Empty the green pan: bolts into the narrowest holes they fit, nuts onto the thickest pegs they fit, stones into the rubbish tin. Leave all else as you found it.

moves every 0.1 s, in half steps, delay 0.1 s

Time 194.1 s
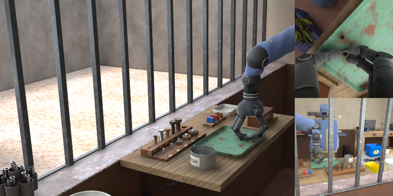C516 R601674681500600500401500488014t500481658i515517660m485517660e696550717

Rt500498500i500501500m500495500
Ri500501500m500495500
Rm500495500
Rm500495500
Rt500502500i500499500m500500499
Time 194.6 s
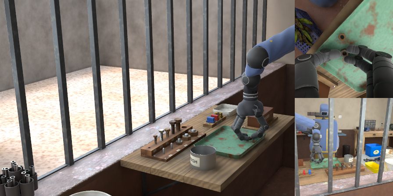C516 R601674681500600500401500488010t500481658i515516660m485512660e696550717

Rt500504499i500498499m500499499
Rt500505498i500497498m500499498
Ri500497499
Rt500503499m500497499
Rt500502500m500498500
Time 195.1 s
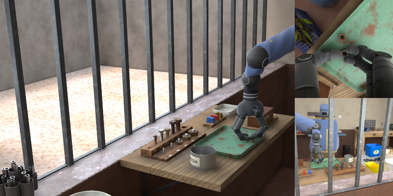C516 R601674681500600500401500488008t500482658i515515660m485511659e696550717

hold
Rt500502499m500498499
R497498497t500503499
R482482492500494500500
R463466485500486500500t500502499
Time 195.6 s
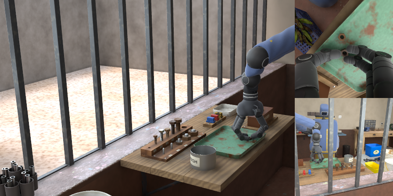C516 R601674680500600500401500488008t500482659i515515660m485510660e696550717

R430456476501474498500
R402460468503462499500e414474451
R384468464502456501500e402476441
R381476462500456500500t500503499e400486440
R381482462499456502500e399494438
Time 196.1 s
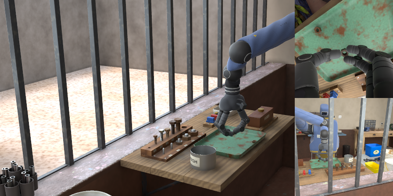C516 R578665674500600500409501460008t500482659i515515660m485510660e679544707

R381488462499454502500t500503498e401498434
R381492462501454503500t500504498i500496498m500497498e400502430
R381496462501454503500e399506422
R381500462501454503500m500497499e401512419
R381500462501454503500e402516412
